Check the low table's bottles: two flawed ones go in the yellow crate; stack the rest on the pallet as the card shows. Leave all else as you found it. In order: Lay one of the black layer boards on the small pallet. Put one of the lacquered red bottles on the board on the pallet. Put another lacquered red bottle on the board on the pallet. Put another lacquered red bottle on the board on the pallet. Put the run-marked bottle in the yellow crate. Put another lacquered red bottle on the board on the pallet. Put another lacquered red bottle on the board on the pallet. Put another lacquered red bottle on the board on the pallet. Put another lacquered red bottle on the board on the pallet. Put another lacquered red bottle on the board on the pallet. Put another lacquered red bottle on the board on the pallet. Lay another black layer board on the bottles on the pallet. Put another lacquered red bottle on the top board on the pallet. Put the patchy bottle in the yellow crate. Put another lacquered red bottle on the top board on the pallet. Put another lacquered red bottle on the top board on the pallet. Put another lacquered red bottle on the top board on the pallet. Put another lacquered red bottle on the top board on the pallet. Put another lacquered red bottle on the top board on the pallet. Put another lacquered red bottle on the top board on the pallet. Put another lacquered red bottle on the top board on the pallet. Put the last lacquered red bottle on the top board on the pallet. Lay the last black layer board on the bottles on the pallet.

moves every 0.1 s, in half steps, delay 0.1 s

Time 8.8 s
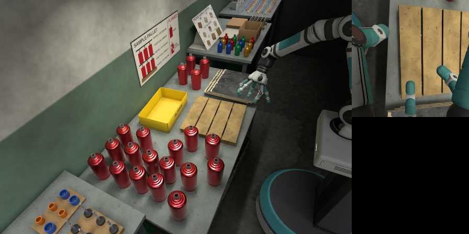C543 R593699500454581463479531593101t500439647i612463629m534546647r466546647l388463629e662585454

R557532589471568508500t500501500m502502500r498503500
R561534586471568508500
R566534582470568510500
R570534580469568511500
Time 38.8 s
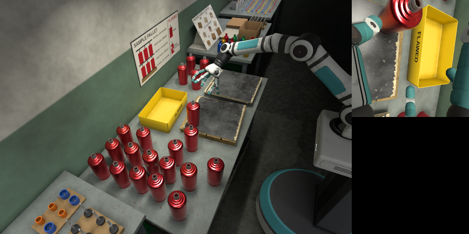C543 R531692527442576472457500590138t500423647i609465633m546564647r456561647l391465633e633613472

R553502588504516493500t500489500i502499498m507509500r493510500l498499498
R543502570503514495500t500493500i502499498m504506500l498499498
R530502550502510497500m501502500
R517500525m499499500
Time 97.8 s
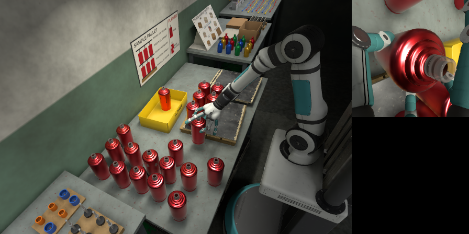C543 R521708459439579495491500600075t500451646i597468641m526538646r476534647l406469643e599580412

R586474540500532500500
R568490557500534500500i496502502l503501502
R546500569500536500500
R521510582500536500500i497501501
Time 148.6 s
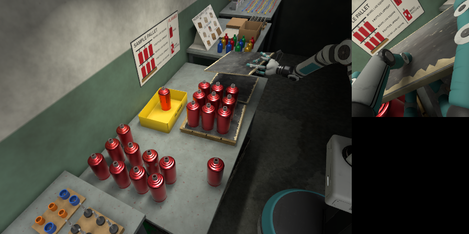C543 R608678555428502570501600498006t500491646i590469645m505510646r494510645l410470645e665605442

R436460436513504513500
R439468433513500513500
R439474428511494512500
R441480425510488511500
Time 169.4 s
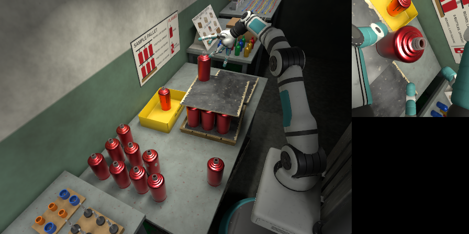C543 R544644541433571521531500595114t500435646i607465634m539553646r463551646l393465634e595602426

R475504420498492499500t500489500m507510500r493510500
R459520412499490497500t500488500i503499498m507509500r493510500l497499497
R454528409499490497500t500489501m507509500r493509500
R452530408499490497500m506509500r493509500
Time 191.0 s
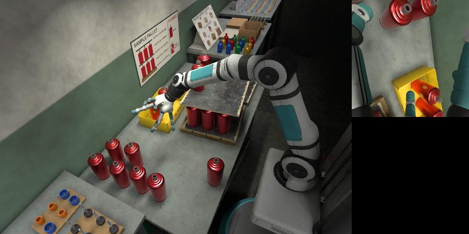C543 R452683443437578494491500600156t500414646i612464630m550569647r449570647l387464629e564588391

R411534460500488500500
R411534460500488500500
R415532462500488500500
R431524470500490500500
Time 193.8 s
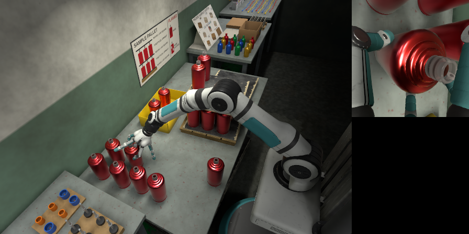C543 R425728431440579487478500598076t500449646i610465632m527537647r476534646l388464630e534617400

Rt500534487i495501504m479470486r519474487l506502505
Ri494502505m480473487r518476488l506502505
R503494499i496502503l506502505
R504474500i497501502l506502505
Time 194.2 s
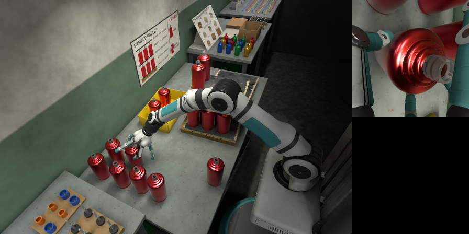C543 R425728431440579487478500598073t500450646i601467639m525536646r476533646l395466636e534617399

R507448500499502502500l506502504
R517420499m482473487r518477488l506502504
R528406494499502502500i502499499l506502504
R535400489500504500500l507502504
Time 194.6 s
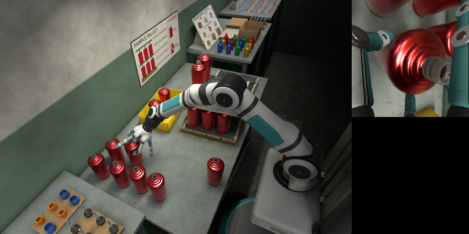C543 R428714430439579488480500598073t500450646i597468642m525536646r476532646l401468640e540608396

R539400487500506500500
R541398488500506500500
R542398489500504500500m483472488r519477488l503501502
R544398490500504500500l503501501
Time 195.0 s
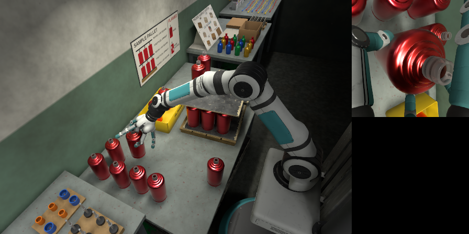C543 R436693428439579490484499599073t500450646i600467640m525536646r476533646l407470644e553594390

R547400497498506499500
R554406508498508499500
R560412521500510500500i499500500m482472487r518477488l502500501
R566422537500512500500
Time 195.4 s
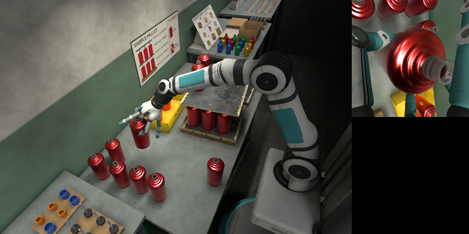C543 R447673429439579494490500599073t500450646i599468640m526536646r477533646l410471645e567585383

R570434550500512500500i499501501
R572450562500514500500i496502502
R572462569500514500500
R573468575498514499500i499500501
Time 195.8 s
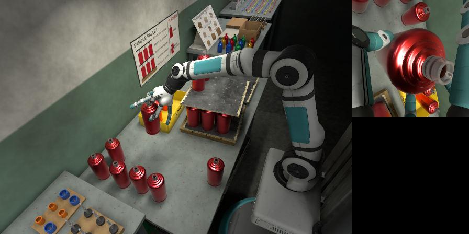C543 R464661443438579501501500600073t500450646i595469643m526536646r477533646l411471645e577581381

R572470577500514500500i497501501
R572474577500516500500
R572476577500516500500i502499498
R572480577500514500500
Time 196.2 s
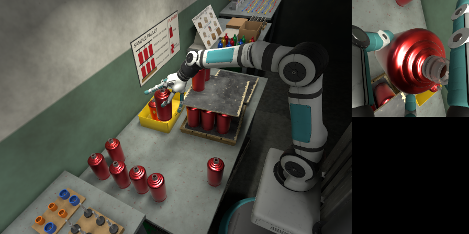C543 R479657460439579507512500599073t500450646i591470645m526536646r477533646l411471645e582579382

R573484575500514500500
R573490575500516500500
R573496575500516500500
R573502575500516500500
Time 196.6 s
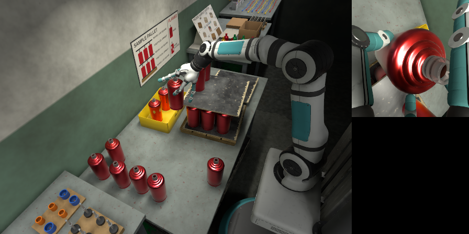C543 R493656475440579513522501598073t500450646i594469644m526536646r477533646l411471645e585580385

R573506575501514498500
R571510571501514498500
R565512565502514501500
R548522552502510501500
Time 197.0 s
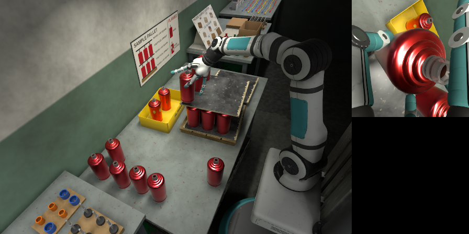C543 R508658491441579519532500595073t500450646i594469644m526536646r477533646l411471645e587581391

R528532534
R513534517
R507526507
R504512500
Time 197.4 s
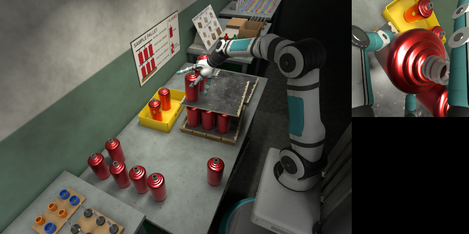C543 R512666497442579521533500594073t500450646i594469644m526536646r477533646l411471645e586583395

Rm483472487r518478488
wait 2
Rt500526492i504499497m487478492r514483492
R501494498t500509498i502500499m495492498r505494498
R501492498t500499500i501500500m499500500r499500500
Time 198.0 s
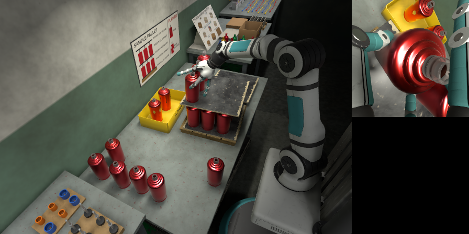C543 R512666497442579521534500594074t500450646i594470644m526536647r477533646l411471645e586583395

R501488498m500501500r499500500
R504468498r500501500
R508450495t500501500m501500500r500501500
R523438486500504500500t500498500i504498497m503502500r498504500l494498497
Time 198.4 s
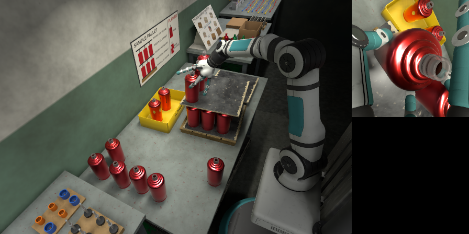C543 R512662497442579521534500594079t500447646i595469643m527538647r476534646l411471645e587582394

R542434475500508500500t500494500i509497494m506506499r493509500l488496493
R559438459499510502500t500490500i513496491m507509500r491512500l485495491
R564450448501510503500t500489500i512496490m507510500r490512500l486496491
R532468438502504504500t500489500i509497493m507510500r491511500l488496491
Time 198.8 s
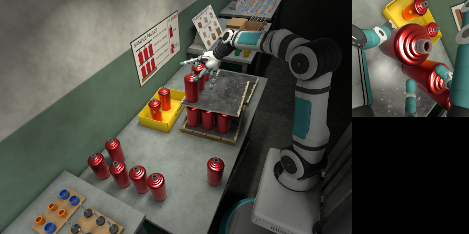C543 R522649490442578524539500592096t500440646i604466637m533544647r469543647l399467639e594577380

R493488429502496504500t500489500i507498494m507510500r492510500l491497493
R457504425503490507500t500489500i506498494m507510500r493510500l494498495
R435514423504486509500t500488500m507510500r493510500l496499497
R425518424502484511500t500489500m507510500r493510500
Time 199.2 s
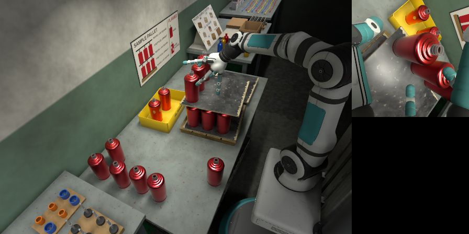C543 R518647475438575524536499593125t500426646i611464631m541556647r460556647l388464630e597576369

R421520426501482510500t500490501i504499496m507509500r493510500
R418520431502482508500t500492501i504499496m507509500r493510500l499500499
R415520436502484508500t500494500m505507499l498499498
R411522443500486507500t500495500r497504500
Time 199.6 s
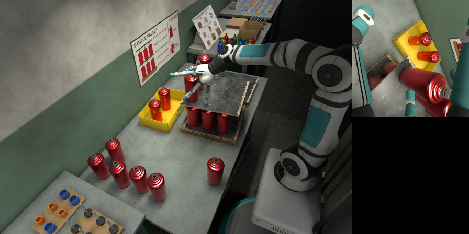C543 R498652457430570517523500597156t500413647i610465632m550569647r450569647l389464631e596576368

R405522452500486504500t500498500
R401522461501486503500t500501500l499500499
R399524469501486503500
R397524475499486502500
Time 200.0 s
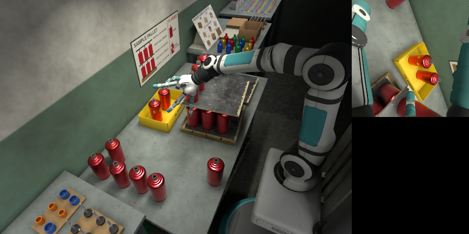C543 R479657449428568511514499599158t500412647i609465632m551570646r449571647l387463629e588577375

R395522478500488500500
R394522480500488500500
R395522483500488500500
R394522485498488499500
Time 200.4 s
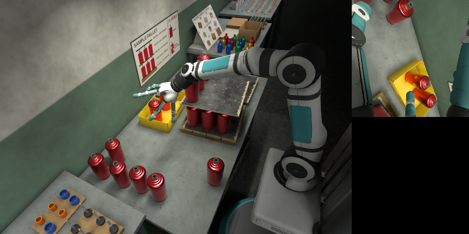C543 R456662444428569504505500600158t500412647i609465633m551570646r449571647l387463629e573582384

R395522483500488500500
R395524483500488500500
R396524484500490500500
R398524485500490500500
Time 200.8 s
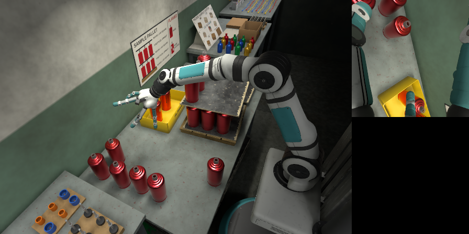C543 R432668439429570497496500600158t500412647i609465633m551570646r449571647l387463629e556592390

R399528488500488500500
R404538494500488500500
R413548502502488501500
R428558509502488501500
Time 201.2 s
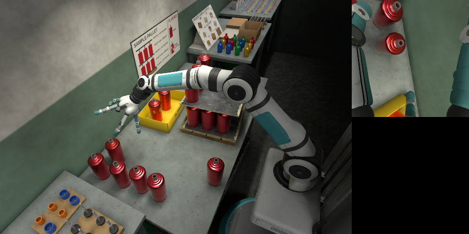C543 R408677437431571490486500599158t500412647i609465633m551570646r449571647l387463629e539608396

R440562516499490502500
R456558517499492502500
R471546515501492503500
R488524511
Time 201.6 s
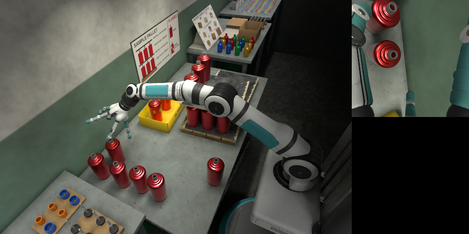C543 R398689439432572486480500598158t500412647i609465633m551570646r449571647l387463629e529626401

hold
hold
hold
R502522501t500501500m498498501r501499500
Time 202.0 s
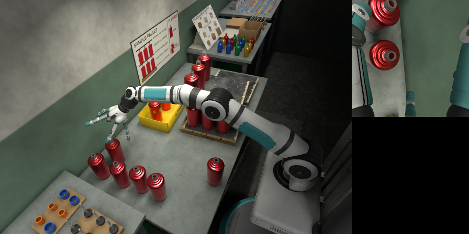C543 R397690440431571485478500598158t500412647i609465633m551570646r449571647l387463629e529628401

R502548501t500505500m496495501r503496500
R500572500t500508500m494492501r505494500
R499584502t500510500m494491500r506492500
R502588501t500509499m494491499r506492499
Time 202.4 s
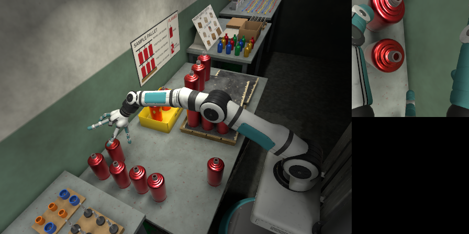C543 R397705440431571485478500598142t500420647i609465633m546563647r454564647l387463629e527634403

R502584501t500507499m494492499r506491499
R502576501t500506500m494492500r506491500
R503566499t500506500m494492500r506491500
R504550500t500507500m493491500r506491500
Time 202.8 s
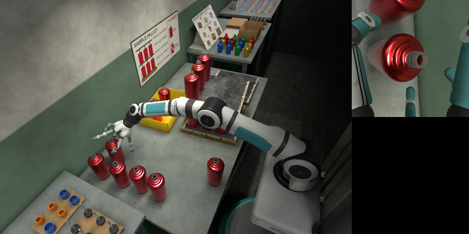C543 R396722440431571485478500598119t500429647i609465633m539553647r461554647l387463629e524643404

R504538500t500508500m493490500r507491500
R503520499t500508500m493490500r507491500
R503508499t500508500m493490500r507490500
Rt500508500m493490500r507490500
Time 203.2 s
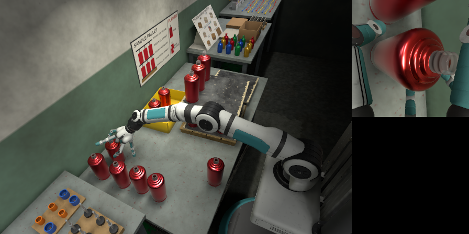C543 R396728440431571485478500598098t500438647i609465633m531543647r468545647l387463629e524646404

Rt500508500m500501500r507490500
R503500499t500509500m501501500r506491500
R503502499t500510500r503496500
Rt500511500r499500500
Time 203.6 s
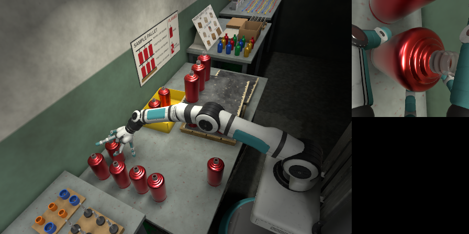C543 R396728440431571485479500598082t500448647i609465633m531542647r475535647l387463629e524647404

Rt500501500m499499500r501498500
Rt500512497i502499498m492489498r508488496l503501503
Rt500524492i499500501m485479494r515477491l506502505
Rt500534486i496501503m481473489r519472486l506502505
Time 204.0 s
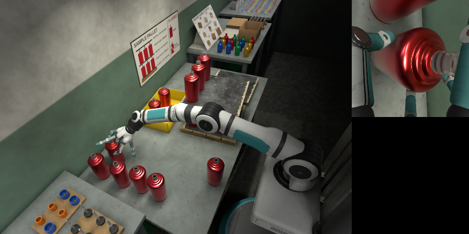C543 R396729440431571485479500598078t500451647i609465633m529541647r476535647l388464630e524647404

Ri495502504m482475490l506502505
Rt500535486i494502504m481474489r518472486l506502505
Rt500534486i494502505l506502505
Ri494502504l506502504
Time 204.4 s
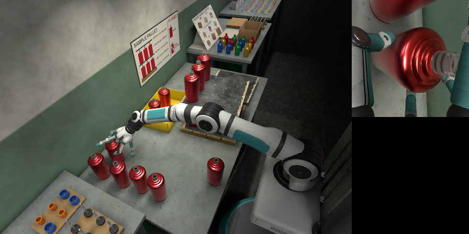C543 R396729440431571485478500598076t500452646i603467637m529540647r477535646l396466636e524647404

R503494499i493502504l506502504
R504474500i496501502l505502503
R508446498499502502500i496501502l506502504
R522418495i495502503
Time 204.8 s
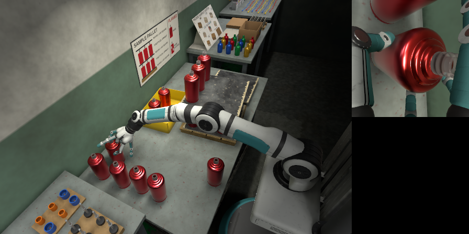C543 R397726440431571485479500598076t500452646i596469642m527540646r476534646l402468641e524642404

R540404490499504502500
R554400487499506502500
R558400483500504500500
R560402481500504500500
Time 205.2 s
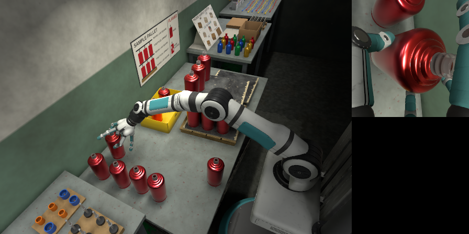C543 R407704437430570488482500598076t500452646i591471644m527540646r476534646l406470644e533619400

R560400481498506499500
R561402482498506499500
R561402482500504500500
R567406488500504500500
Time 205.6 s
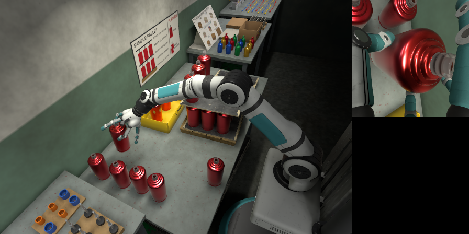C543 R419684433429570491487500599076t500452646i591471645m527540646r476534646l406470644e546600393

R574412495498506499500
R587426505498508499500
R595442518500508500500
R602460529500508500500i499500500m484473490r518471486
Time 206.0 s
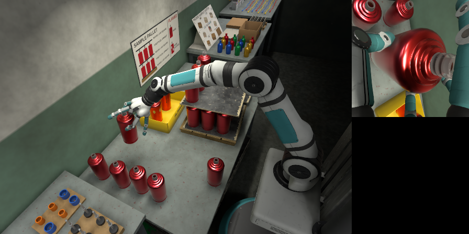C543 R435670433429570494491500600076t500452646i591471645m527540646r476534646l406470644e563587387

R604474538499508497500
R605484543498508499500
R605488543500510500500i499500500
R605490543500510500500
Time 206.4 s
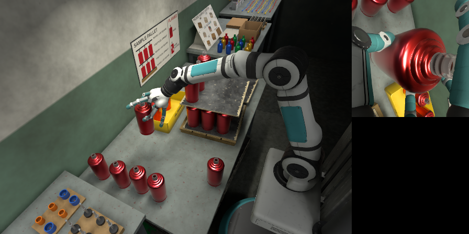C543 R460665442429570499499500600076t500452646i590471645m527540646r475534646l406470644e576581383

R605488543500508500500
R607488544499508497500
R605488543499510497500
R604490545500510500500
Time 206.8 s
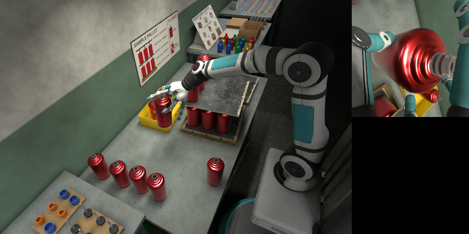C543 R479663450429571503505500600076t500452646i589471645m527540646r475534646l406470644e587578378

R604490545500508500500
R607488544500508500500
R607488544500510500500
R605488543500510500500
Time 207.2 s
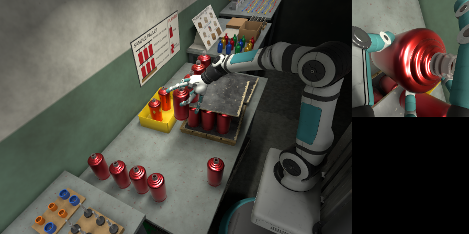C543 R502661460429570508511500599076t500452646i589471645m527540646r475534646l406470644e594576374

R605490543499510497500
R603490547499510497500
R603490551500510500500
R597490559500512500500
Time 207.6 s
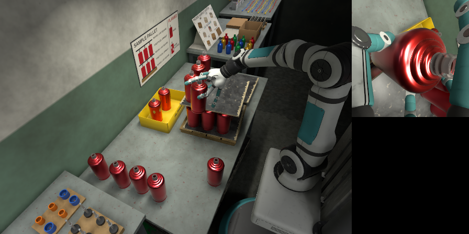C543 R524660469430570513519500598076t500452646i589471645m527540646r475534646l406470644e597576372

R592490568500514500500
R581492578500514500500
R573494587501516498500
R560498595501518498500m485473490
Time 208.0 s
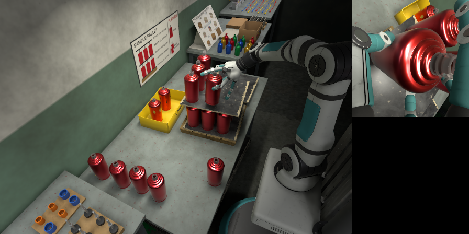C543 R544658487432570521530500596076t500452646i589471645m527540646r475534646l406470644e598577380

R548498599500520500500
R538498605500522500500
R530498606500522500500
R527498607500520500500
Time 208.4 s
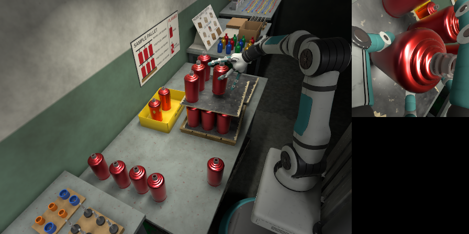C543 R552659507436571529542501591076t500452646i589471645m527540646r475534646l406470644e598581395

R525498606502520501500
R524498600503520499500
R520500591503520499500m486473491r519472486
R506512565502514501500
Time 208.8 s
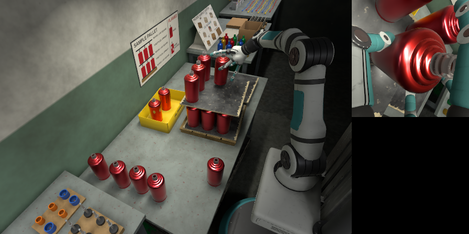C543 R558660532441571539556501583076t500452646i589471645m527540646r475534646l406470644e598589410

R493526538502508501500
R487530513
R492526502
R497514498
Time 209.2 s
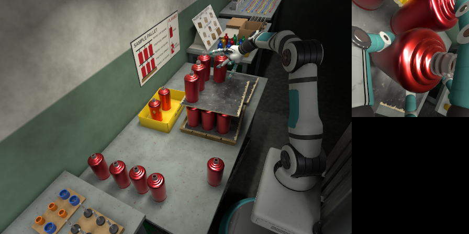C543 R556666538443571541559501581076t500452646i589471645m528539646r476534646l406470644e597592415

hold
R502500497
hold
R501500498t499529490m488479493r514476490
Rt500511497m495492498r505491497
R501496498t500499500m499500500r499500500
